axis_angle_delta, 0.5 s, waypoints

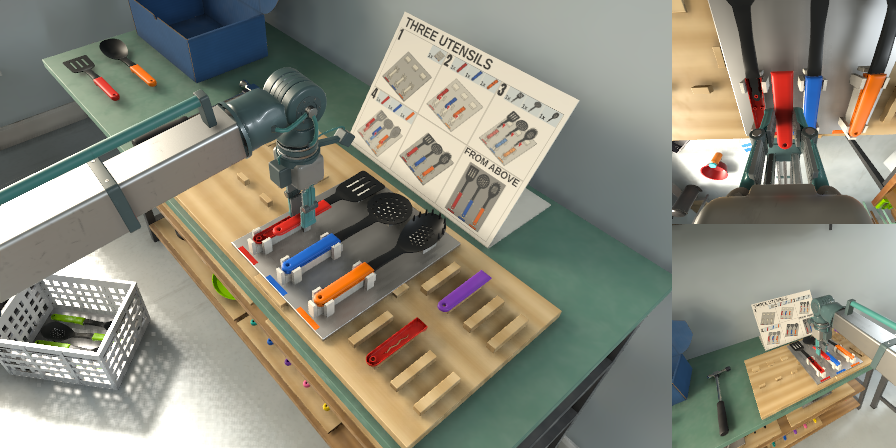R 821 -32 108, 0 0 -100, 1 -100 0, 22. Base. Camera 433 -600 776, 44 54 -71, 77 -63 0

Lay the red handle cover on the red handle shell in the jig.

position: -1.7 4.3 -2.3; rotation: 0.89 0.44 0.11 0.3; gripper: 0.0
base: 0.0 0.0 0.0
